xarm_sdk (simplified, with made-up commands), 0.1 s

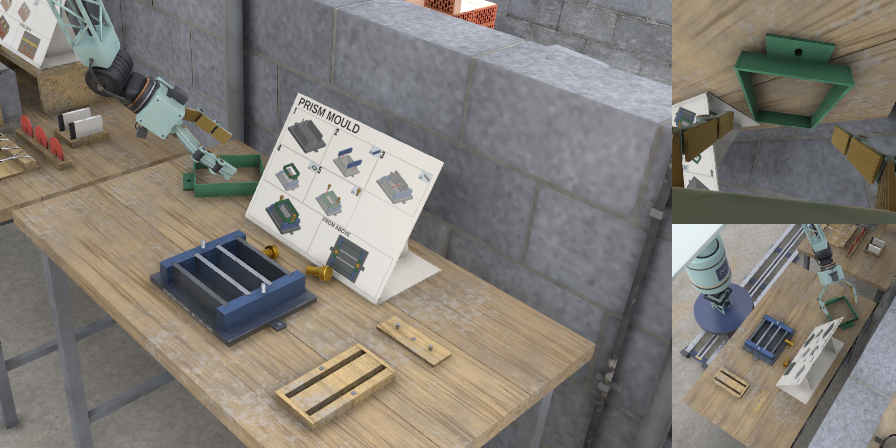R 969 17 67, 61 -47 -64, 61 79 0, 176. Base. Camera -119 -1275 912, 64 56 -52, 68 -73 5
arm.set_servo_cartesian([969.1, 17.4, 67.4, 180.0, 50.0, 142.5])
arm.set_gripper_position(850)
base.move(0.0, 0.0, 0.0)

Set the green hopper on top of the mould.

arm.set_servo_cartesian([969.9, 18.6, 47.8, 179.9, 49.9, 142.4])
base.move(0.0, 0.1, 0.0)
